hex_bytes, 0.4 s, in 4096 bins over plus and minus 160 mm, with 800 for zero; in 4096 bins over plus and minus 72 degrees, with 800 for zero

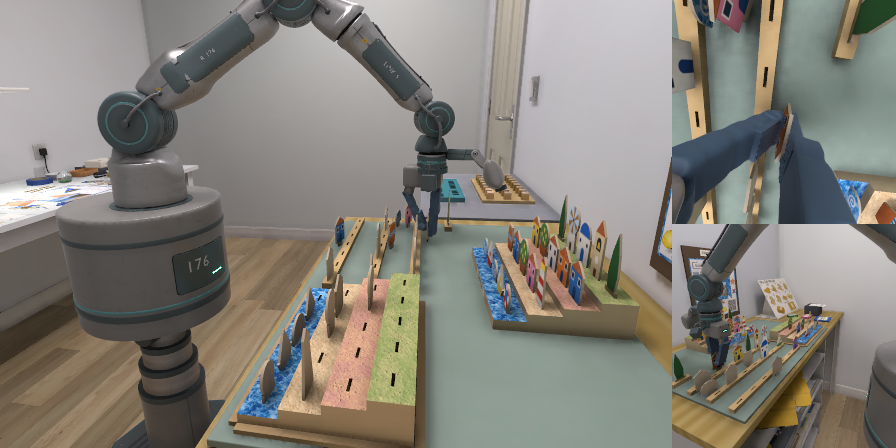R 206 298 916, 0 100 0, 94 0 -34, 2. Base. Camera 335, -1 29 96, 100 3 0

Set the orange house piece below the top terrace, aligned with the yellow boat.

7FA7FB77D800800800FFF800800800
